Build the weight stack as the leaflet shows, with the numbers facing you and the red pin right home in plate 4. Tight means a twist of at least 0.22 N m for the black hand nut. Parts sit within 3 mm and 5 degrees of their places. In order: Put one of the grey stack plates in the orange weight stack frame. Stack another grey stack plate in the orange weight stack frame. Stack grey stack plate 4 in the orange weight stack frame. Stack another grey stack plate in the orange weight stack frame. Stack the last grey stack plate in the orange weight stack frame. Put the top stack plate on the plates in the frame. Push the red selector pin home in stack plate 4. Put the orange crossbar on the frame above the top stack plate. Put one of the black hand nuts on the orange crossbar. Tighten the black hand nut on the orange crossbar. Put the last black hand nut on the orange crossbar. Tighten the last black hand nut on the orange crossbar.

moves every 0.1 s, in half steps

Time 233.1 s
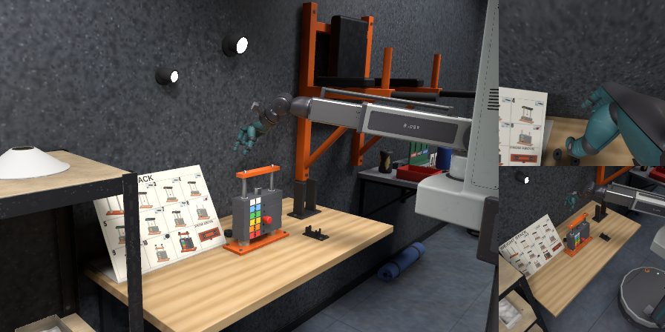C512 R497566616460589478452500588037t515509622i515586623m506536587r491532579l482532570e556525596

hold
hold
hold
hold
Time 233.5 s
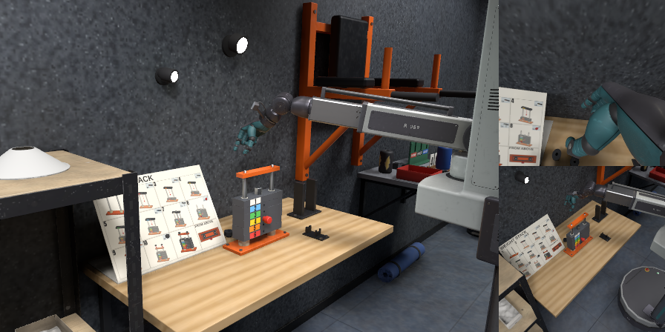C512 R497565615460589478452500588037t515509622i515586623m506536587r491532579l482532570e557525596

R500498506500490500500
R498504504498478502500
R494544506498460502500
R490590507496444502500
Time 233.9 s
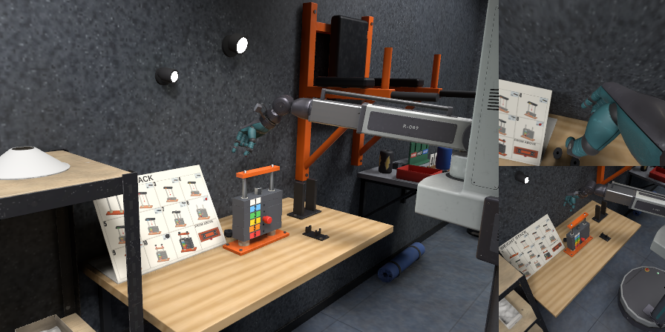C512 R496569615464589471438500578037t515509622i515586623m506536587r491532579l482532570e557529602

R486616509494436504500
R482622507494436506500
R478624503492438506500
R474622497490440505500
